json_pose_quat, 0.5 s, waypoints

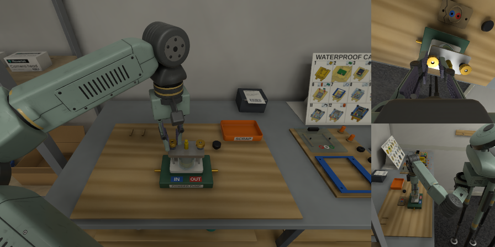R 587 36 1021, 0 0 -100, 28 -96 0, 22. Base. Head 0 39. Camera 242 0 1357, 78 0 -63, 0 -100 0
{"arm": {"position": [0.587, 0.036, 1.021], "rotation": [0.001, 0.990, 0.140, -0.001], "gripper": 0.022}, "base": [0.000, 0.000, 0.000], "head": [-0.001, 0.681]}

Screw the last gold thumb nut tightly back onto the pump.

{"arm": {"position": [0.586, 0.036, 1.020], "rotation": [0.001, 0.940, -0.342, -0.001], "gripper": 0.037}}
